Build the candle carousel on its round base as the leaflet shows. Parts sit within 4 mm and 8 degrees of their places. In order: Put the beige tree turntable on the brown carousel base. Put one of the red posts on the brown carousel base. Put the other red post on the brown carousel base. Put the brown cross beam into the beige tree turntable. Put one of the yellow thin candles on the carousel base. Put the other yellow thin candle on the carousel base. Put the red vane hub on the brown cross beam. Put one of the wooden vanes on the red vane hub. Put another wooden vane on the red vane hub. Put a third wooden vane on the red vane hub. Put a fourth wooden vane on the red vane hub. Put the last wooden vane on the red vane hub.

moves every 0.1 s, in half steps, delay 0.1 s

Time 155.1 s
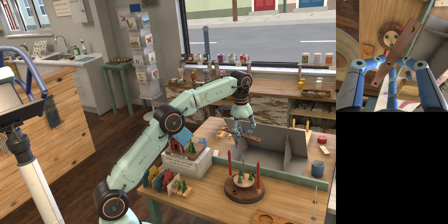C525 R559663524501600500574500567024t500476647i514510645m484511645e481617489

R505556502497500503500
R504554500497500503500
R502540499
R499526498
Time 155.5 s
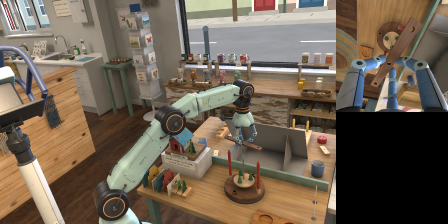C525 R560674524499600498574503567024t500476647i514510645m484511645e482619490

R500510500
R500502500
hold
hold
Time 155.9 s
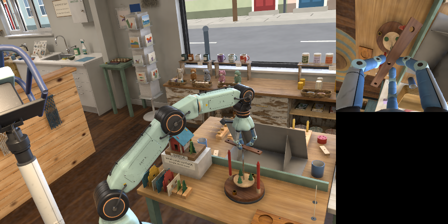C525 R560678524499600497574503567024t500476647i514510645m484511645e482619490

R500500500
R500504500
R500510500
R500510500
R500510500499502498500i497497499m501497500
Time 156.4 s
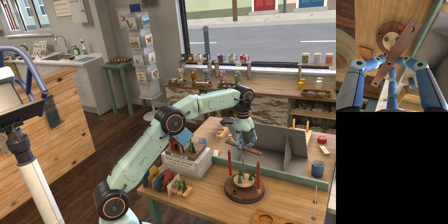C525 R560679524499600497574503567024t500476647i514510645m484511645e482618490

R500510500
R500510500500500500500
R500512500i499496498
R500512500m502498498
